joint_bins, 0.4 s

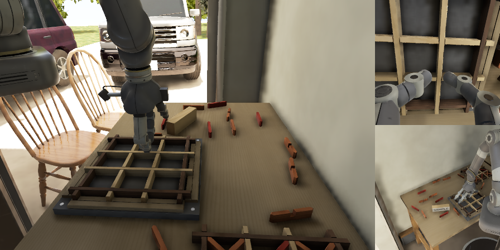R joints 66 31 19 137 -22 17 -87, 315 -242 83, 6 7 -100, 63 77 9, 18, tips 0 -21 176, 30 124 157, 0 19 178, -30 123 159. Torso joints 880. Base. Camera 92 -755 396, 51 74 -44, 82 -58 -3

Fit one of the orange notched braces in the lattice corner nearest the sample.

145 148 137 72 115 176 87 30 128 128 128 128 128 127 128 128 128 128 128 128 128 128 128 128
